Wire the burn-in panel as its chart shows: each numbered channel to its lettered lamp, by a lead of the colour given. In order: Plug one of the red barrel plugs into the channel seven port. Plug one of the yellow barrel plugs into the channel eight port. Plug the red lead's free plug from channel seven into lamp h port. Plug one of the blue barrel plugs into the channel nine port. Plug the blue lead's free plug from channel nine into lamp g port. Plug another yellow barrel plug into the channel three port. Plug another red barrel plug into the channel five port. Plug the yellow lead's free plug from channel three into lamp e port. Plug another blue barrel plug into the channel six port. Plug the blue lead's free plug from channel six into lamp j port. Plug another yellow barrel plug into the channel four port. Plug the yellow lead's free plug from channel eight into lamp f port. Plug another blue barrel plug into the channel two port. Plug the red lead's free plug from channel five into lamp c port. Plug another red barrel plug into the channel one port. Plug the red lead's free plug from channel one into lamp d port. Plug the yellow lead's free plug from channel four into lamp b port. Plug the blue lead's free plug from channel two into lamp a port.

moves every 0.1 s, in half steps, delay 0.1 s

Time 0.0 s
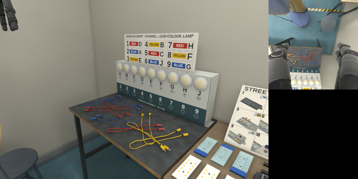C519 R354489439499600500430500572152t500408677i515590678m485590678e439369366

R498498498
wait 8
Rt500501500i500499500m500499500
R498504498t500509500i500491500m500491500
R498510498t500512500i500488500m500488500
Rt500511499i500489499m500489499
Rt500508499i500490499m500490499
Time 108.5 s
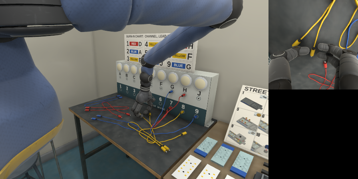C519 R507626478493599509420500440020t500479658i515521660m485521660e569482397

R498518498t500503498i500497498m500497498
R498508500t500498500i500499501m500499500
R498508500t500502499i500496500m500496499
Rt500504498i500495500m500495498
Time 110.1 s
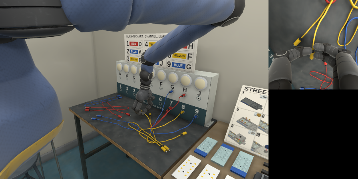C519 R507621478493599510420500440003t500485658i515509659m485512659e570478396

hold
Rt500505497i500497499m500495499
hold
hold
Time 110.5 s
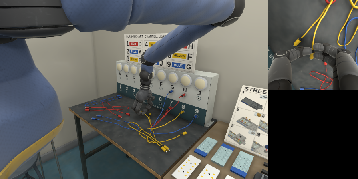C519 R506621478493599510420500440002t500485659i515509659m485511660e570478396

hold
R491472506500502500500
R486442512500506500500
R478410518500514500500t500507497i500497499m500494498e495456503
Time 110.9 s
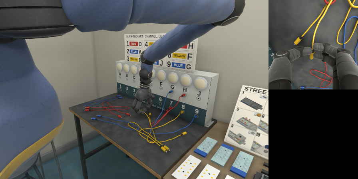C519 R505616479493599510419500442002t500485659i515508659m485511660e570476395

R475390524502526500500e493448503
R469380533502536500500t500508495i500496498m500493497e486446512
R462386538500542500500t500509494i500495497m500492496e480452521
R449400554500546500500t500511494i500494497m500491496e466458540
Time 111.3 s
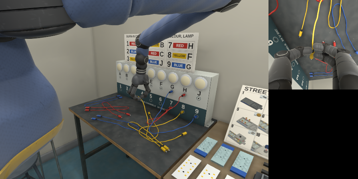C519 R499592485495599513407500463001t500486659i515508659m485511660e567464397

R436422570502550498500t500512493i500493497m500490496e447470565
R424452581502552498500t500513492i500493496m500489495e431486585
R416480588502552498500m500488494e419500595
R416504590502554498500i500494496
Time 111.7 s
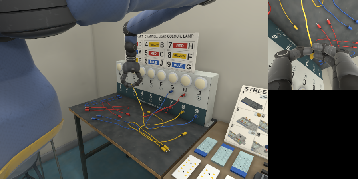C519 R484581502500599515400500501000t500487659i515505658m485511660e553459414

R420520591502554498500
R430536591502552498500
R445556587505550497500
R476582573505546497500e426564561
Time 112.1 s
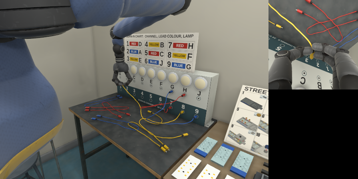C519 R470589522507599514408501540000t500487659i515505658m485511660e533468434

R507598558505542497500
R537598552505536497500
R552588550504530499500
R552564546504518499500
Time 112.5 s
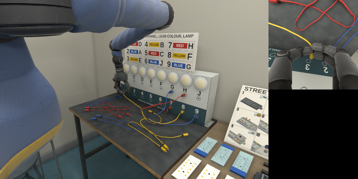C519 R475610534512599512423502564000t500487659i515505658m485511660e523483441

R544540539
R530518526e486514510
R516506511e493510505
R503498505e495510503
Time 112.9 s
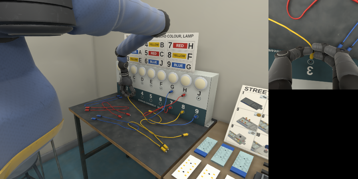C519 R482616541513598512424501566000t500487659i515505658m485511660e520487443

Rt500510494i500497499m500490496e495508503
R500498500t500507496i500499500m500493498
hold
hold
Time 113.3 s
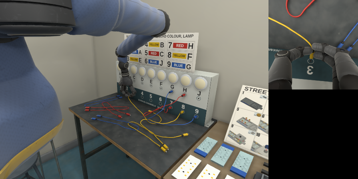C519 R482616541513598513424501565000t500486660i515505658m485511661e520487442

Rm500493497
R502496500498498500500
R508496503498496502500
R511498508498496502500
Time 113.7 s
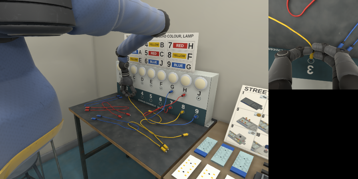C519 R483616542512599512423501564000t500486660i515505658m485511661e520487443

R511500508
R508500510
R508498510500500500500
R510496510t500508495m500492497
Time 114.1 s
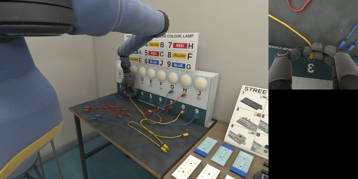C519 R485617544511599511423502563000t500486660i515505659m485511661e519488443

R514496511t500509494i500497498m500491496
R514496511t500510494i500496498m500490496
R512496510t500511493m500489495
R505498505t500513492i500495497m500488494
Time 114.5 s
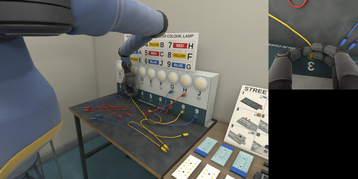C519 R486617545511599511423502563000t500487660i515505658m485511661e519489443

R500496498t500514491i500494497m500487494
R499494496
hold
hold
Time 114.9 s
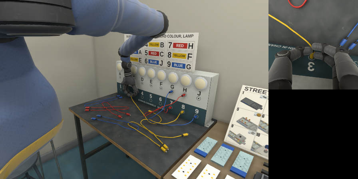C519 R486617545511599512423501563000t500487660i515505658m485512661e519488443

Rt500512492i500495497m500488494
Rt500504495i500503499m500496497
Rt500495499i500511501m500504499
Rt500492500i500514502m500507500
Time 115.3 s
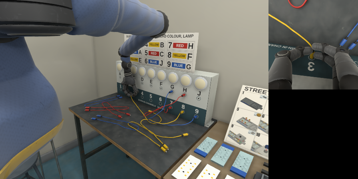C519 R487617545511599512423502563001t500486659i515508658m485512660e519488443

Rt500492500i500513502m500508500
Rt500495499i500507501m500505500
Rt500499499i500502500
hold
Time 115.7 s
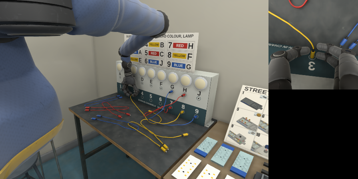C519 R487617545511599511423501563018t500479659i515520660m485519660e519488443

R488494490t500494500i500506500m500506500
R469484470
R451474446500510500500e513490494
R437468423500526500500e516490493
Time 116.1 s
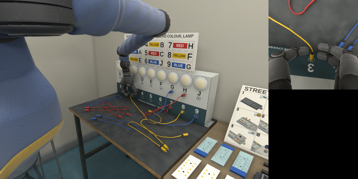C519 R481614539512599511425501566028t500474658i515525660m485525660e522486442

R438472405498546502500m500501500e518502489
R454482396497564504500e525512484
R479496392499576504500e537524476
R500510390497580504500e544538470
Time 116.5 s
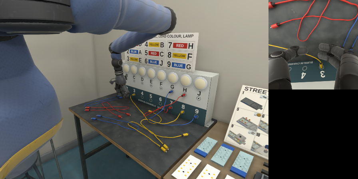C519 R472610517514599506459500591030t500473658i515525660m485525660e529487437

R516516391497580504500e547516466
R522522392500576502500e542484469
R520526402500564502500e535478474
R515528419498548502500e534502472
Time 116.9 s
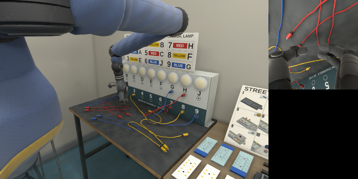C519 R477616493513599499516499599030t500473659i515525660m485525660e539486430

R511522443498530502500e529516475
R506518467
R503508486
hold
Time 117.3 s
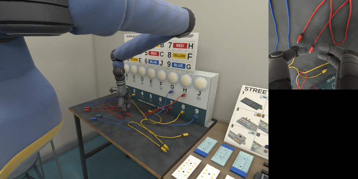C519 R478619487512599497525499597030t500473659i515525660m485525660e543488427

hold
R496496497500502500500
hold
R498498498500500500500
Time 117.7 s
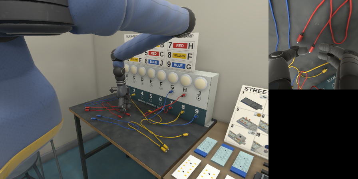C519 R478619487512599497526500597030t500473659i515525660m485525660e543488426

hold
R498502500t500504500i500496500m500496500
R500520498500502500500t500504499i500497499m500497499
R500540498500504500500t500503500i500497500m500497500
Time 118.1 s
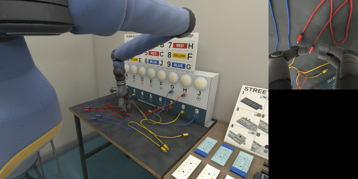C519 R478621487512599497526500596025t500475658i515523660m485523660e543490426

R500542498500504500500t500503499i500497499m500497499
R498532498t500501500i500497500m500497500
R498518498t500499500i500499500m500499500
R496510497t500502499i500497500m500497499
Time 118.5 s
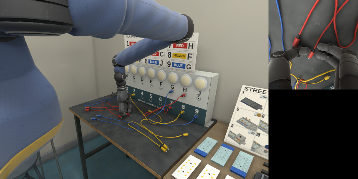C519 R479628487512599497528500596021t500477658i515520658m485520660e542494427

R497508495t500507496i500494499m500494497
R497508495t500511495i500492498m500491496
Rt500509496i500492498m500492497
Rt500506498i500493499m500494498
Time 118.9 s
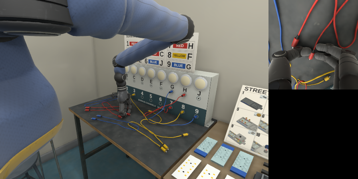C519 R479629487511599497528499596007t500485654i515515655m485514657e543495426

Rt500505498i500494500m500495499
R497502493t500506498i500494501m500495499
R497494495t500507498i500495501m500494499e495494505
R497486495t500507497i500495500m500493499
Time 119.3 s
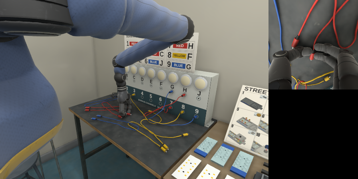C519 R479629487511599497528500596003t500486656i515511656m485513657e542494427

R496476497t500507497i500495500
R498468498t500504499i500498501m500495500
R498466498t500503499i500499501m500496500
R498470498t500504498
